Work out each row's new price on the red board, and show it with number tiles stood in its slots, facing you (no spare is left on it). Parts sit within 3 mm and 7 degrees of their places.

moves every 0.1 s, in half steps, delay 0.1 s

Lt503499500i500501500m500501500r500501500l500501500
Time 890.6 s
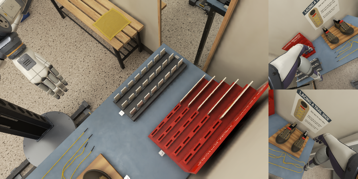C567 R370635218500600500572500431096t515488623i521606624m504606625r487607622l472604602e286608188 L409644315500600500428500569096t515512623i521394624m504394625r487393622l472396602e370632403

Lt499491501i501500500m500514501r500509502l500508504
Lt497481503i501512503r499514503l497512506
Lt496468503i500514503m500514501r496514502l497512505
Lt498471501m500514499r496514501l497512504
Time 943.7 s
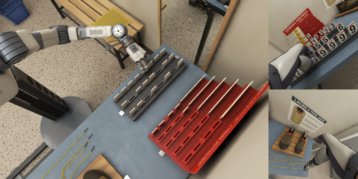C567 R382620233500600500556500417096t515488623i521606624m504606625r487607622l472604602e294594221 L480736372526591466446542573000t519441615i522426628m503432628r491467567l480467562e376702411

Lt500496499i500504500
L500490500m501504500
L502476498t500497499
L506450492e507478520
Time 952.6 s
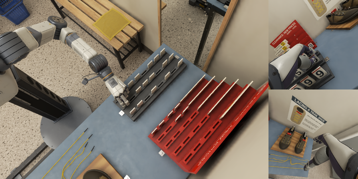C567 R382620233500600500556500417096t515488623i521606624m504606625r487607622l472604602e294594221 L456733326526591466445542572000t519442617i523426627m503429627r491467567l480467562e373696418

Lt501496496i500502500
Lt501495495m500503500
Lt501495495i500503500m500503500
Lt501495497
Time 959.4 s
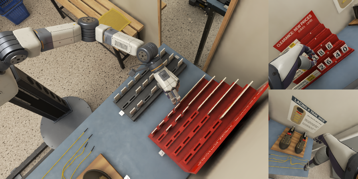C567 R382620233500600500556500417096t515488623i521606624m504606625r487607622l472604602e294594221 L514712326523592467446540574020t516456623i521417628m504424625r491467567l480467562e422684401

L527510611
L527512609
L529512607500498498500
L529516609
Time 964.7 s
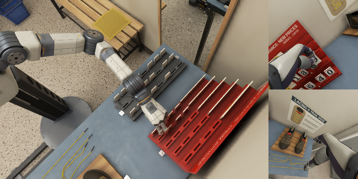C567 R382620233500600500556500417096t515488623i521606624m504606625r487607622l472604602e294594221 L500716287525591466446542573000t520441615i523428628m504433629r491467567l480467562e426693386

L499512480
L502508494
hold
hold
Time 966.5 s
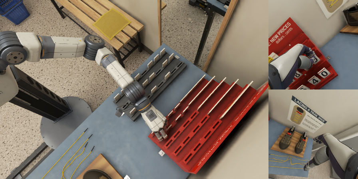C567 R382620233500600500556500417096t515488623i521606624m504606625r487607622l472604602e294594221 L499723284525591468446541574000t520441615i523428628m504433629r491467567l480467562e425695383

hold
L500500500
Lt498511505i498497499m500496500
Lt497511506m500497500
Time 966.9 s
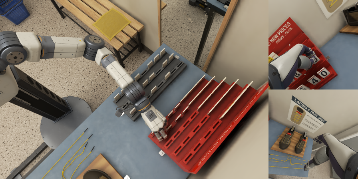C567 R382620233500600500556500417096t515488623i521606624m504606625r487607622l472604602e294594221 L499723284525591468446541574000t520441615i523428628m504433629r491467567l480467562e425695383

Lt497511506
Lt498509504i499498499m500497499
Li500498500
Li500498500
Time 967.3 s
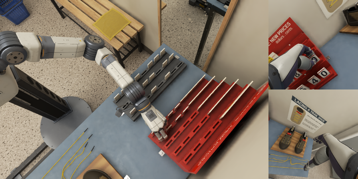C567 R382620233500600500556500417096t515488623i521606624m504606625r487607622l472604602e294594221 L499723284525591468446541574012t516454622i521425627m504429629r491467567l480467562e425695383

Li500499500m500497500
Li500499499m500497499
hold
Li500500499m500497499
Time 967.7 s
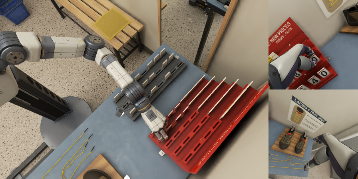C567 R382620233500600500556500417096t515488623i521606624m504606625r487607622l472604602e294594221 L499723284525591468446541574017t516457622i521423626m504426627r491467567l480467562e425695383

Li500502499
Lt500499500m500498499
Li500501500
L500498500m500500499
L500488500m500501499
L500474500
L498464502
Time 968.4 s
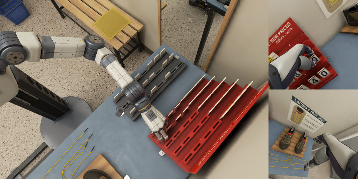C567 R382620233500600500556500417096t515488623i521606624m504606625r487607622l472604602e294594221 L499722284525591468446540574017t516456622i521425625m504424626r491467567l480467562e425695383

L492460510
L478464535
L463470560e471486563
L452484580e451492576
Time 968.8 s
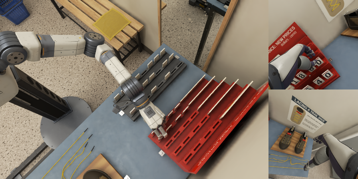C567 R382621233500600500556500417096t515488623i521606624m504606625r487607622l472604602e294594221 L496714289525591468446541574016t516456623i521425625m504424625r491467567l480467562e424691391

L446494589498500500500
L446506593
L448516592498498500500
L448526590498498500500
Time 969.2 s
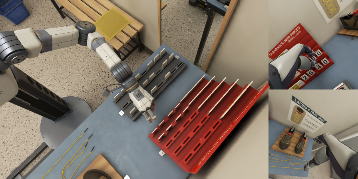C567 R382620233500600500556500417096t515488623i521606624m504606625r487607622l472604602e294594221 L486713305525591467446542573016t516456623i521425625m504424625r491467567l480467562e413691404

L450536586
L463544568
L478550541
L491552520
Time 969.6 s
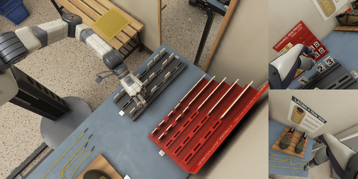C567 R382620233500600500556500417096t515488623i521606624m504606625r487607622l472604602e294594221 L477719322526590466446543572016t516456623i521425625m504424625r491467567l480467562e396690416

L496548506
L500534500
L500520498
hold
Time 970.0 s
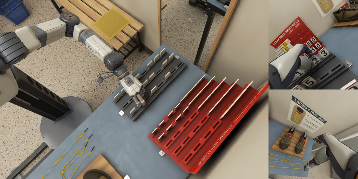C567 R382620233500600500556500417096t515488623i521606624m504606625r487607622l472604602e294594221 L475729325526591466446542573016t516456623i521425625m504424625r491467567l480467562e392691416

hold
hold
Lt502489495i501502501m500503501
Lm499503501
Lt502489495i501503501
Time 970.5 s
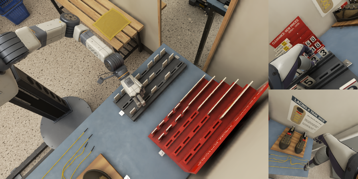C567 R382620233500600500556500417096t515488623i521606624m504606625r487607622l472604602e294594221 L475730325525591466446542573011t517451621i521425626m504426626r491467567l480467562e393691416

Lt502492496m500503501
Li501502501
Li500502501m500503501
Lt501496497i500502500
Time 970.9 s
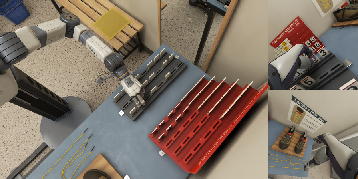C567 R382620233500600500556500417096t515488623i521606624m504606625r487607622l472604602e294594221 L475730325525591466446542573000t519442616i522427627m503429627r491467567l480467562e393691416

Lt501495496i500502500m500503500
Lt500494496m500503501
Li500503500
hold
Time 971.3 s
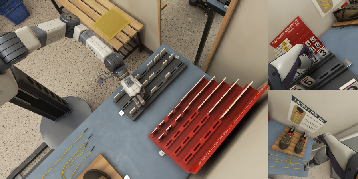C567 R382620233500600500556500417096t515488623i521606624m504606625r487607622l472604602e294594221 L475730325525591466446542573000t520440614i523427628m503431628r491467567l480467562e393691416

Lt499497499i500503500m501504500
hold
L500488500
L502474500
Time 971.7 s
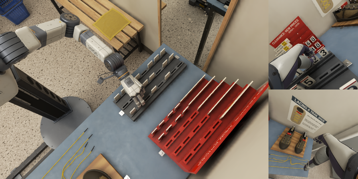C567 R382620233500600500556500417096t515488623i521606624m504606625r487607622l472604602e294594221 L475730325525591466446542573000t519440615i523427628m504432629r491467567l480467562e393691416

L510460498
L524450493
L549446486
L575446479
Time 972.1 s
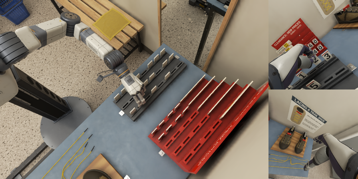C567 R382620233500600500556500417096t515488623i521606624m504606625r487607622l472604602e294594221 L477722324526591466446542573000t519440615i523427628m504432629r491467567l480467562e395690416

L591452474
L597458472
L599464471
L599466469
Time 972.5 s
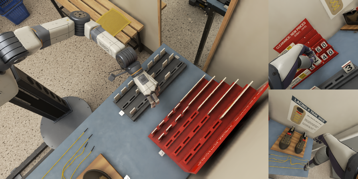C567 R382620233500600500556500417096t515488623i521606624m504606625r487607622l472604602e294594221 L498711318525591466446542573000t519440615i523427628m504432629r491467567l480467562e417681408

L601470469
L601476469
L591484474e561468439
L583490476e549486434
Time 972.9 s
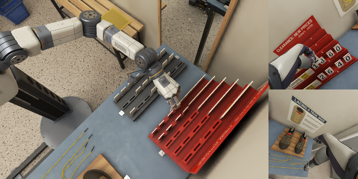C567 R382620233500600500556500417096t515488623i521606624m504606625r487607622l472604602e294594221 L516706313525591466446542573000t519440615i523427628m504432629r491467567l480467562e430674399

L571496479e537506430
L559504477498498500500
L541512480
L523516485
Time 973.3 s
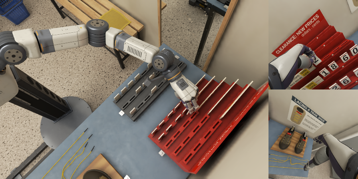C567 R382620233500600500556500417096t515488623i521606624m504606625r487607622l472604602e294594221 L533705308525591466445542572000t519440615i523427628m504432629r491467567l480467562e439675382

L512512491
hold
hold
hold
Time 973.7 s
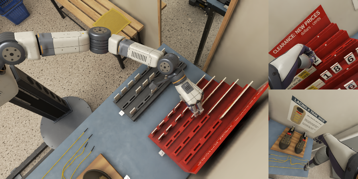C567 R382620233500600500556500417096t515488623i521606624m504606625r487607622l472604602e294594221 L535707306525591466445542572000t519440615i523427628m504432629r491467567l480467562e440676379

hold
L500502498502500498500
L500504498502500496500
L500506498502500496500
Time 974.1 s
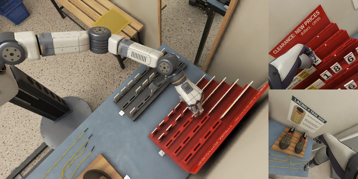C567 R382620233500600500556500417096t515488623i521606624m504606625r487607622l472604602e294594221 L535707306526591467446542572000t519440615i523427628m504432629r491467567l480467562e440676379

L500508498
L500510500
L500512500
L500512500
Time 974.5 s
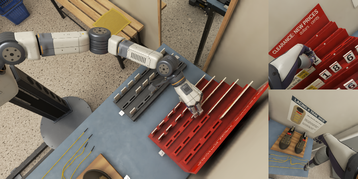C567 R382620233500600500556500417096t515488623i521606624m504606625r487607622l472604602e294594221 L535709306527590467446543573000t519440615i523427628m504432629r491467567l480467562e439677379

L500510500
L500510500
L500508500
L500506500
